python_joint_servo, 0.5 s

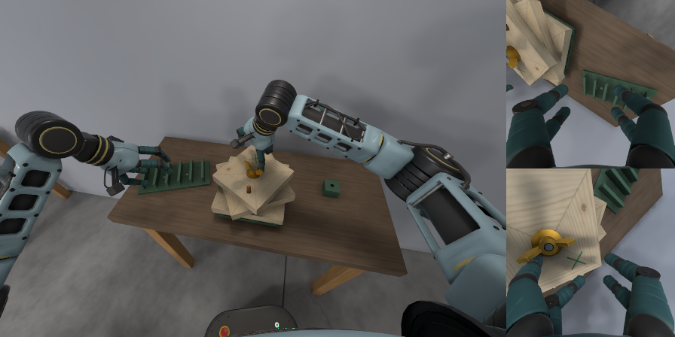R joints 70 29 -66 99 57 -85 31, 556 -52 193, 41 17 -90, 75 49 44, 83, tips 17 -73 128, 19 27 131, -19 27 131, -19 -16 131. L joints 28 47 -14 118 68 -94 -43, 487 219 199, 32 -37 -87, -9 91 -41, 61, tips 19 39 131, 19 -39 131, -19 -39 131, -19 39 131. Torso joints 707. Base. Head -6 50. Camera 131 -7 603, 64 -7 -77, -11 -99 0
right.servo_j([1.214, 0.502, -1.155, 1.730, 0.989, -1.492, 0.535])
right.gripper.move(0.083)
right.move_thumb(0.017, -0.073, 0.128)
right.move_index(0.019, 0.027, 0.131)
right.move_middle(-0.019, 0.027, 0.131)
right.move_ring(-0.019, -0.016, 0.131)
left.servo_j([0.490, 0.819, -0.250, 2.055, 1.190, -1.643, -0.754])
left.gripper.move(0.061)
left.move_thumb(0.019, 0.039, 0.131)
left.move_index(0.019, -0.039, 0.131)
left.move_middle(-0.019, -0.039, 0.131)
left.move_ring(-0.019, 0.039, 0.131)
torso.move(0.707)
base.move(0.000, 0.000, 0.000)
head.move(-0.110, 0.872)

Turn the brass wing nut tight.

right.servo_j([1.227, 0.502, -1.145, 1.733, 1.008, -1.509, 0.523])
right.gripper.move(0.059)
right.move_thumb(0.019, -0.054, 0.131)
right.move_index(0.019, 0.022, 0.131)
right.move_middle(-0.019, 0.022, 0.131)
right.move_ring(-0.019, -0.021, 0.131)
left.gripper.move(0.062)
